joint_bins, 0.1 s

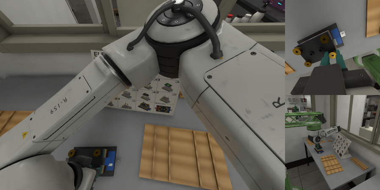R joints -17 94 -108 112 -93 72 -40, 455 368 102, 0 0 -100, -19 -98 0, 24. Torso joints 468. Base. Camera 511 197 524, 52 2 -85, 3 -100 0

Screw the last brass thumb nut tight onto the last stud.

128 127 129 128 127 129 172 0 128 128 128 128
